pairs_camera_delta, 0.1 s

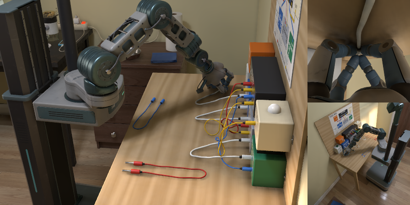R 313 -79 1725, 56 39 73, -12 -83 54, 7, tips 0 -17 155, 18 0 155, 0 9 151, -8 0 151. Base. Camera 1551, -5 -88 -47

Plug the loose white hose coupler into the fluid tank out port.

position x=+0 y=+4 z=+2 rotation rx=-0.2 ry=-0.1 rz=+0.3 grip=-7 thumb thumb_x=+0 thumb_y=+26 thumb_z=-17 index index_x=-39 index_y=+0 index_z=-31 middle middle_x=+0 middle_y=-29 middle_z=-24 ring ring_x=+29 ring_y=+0 ring_z=-24 | base forward=+0 left=+0 turn_left=+0.0
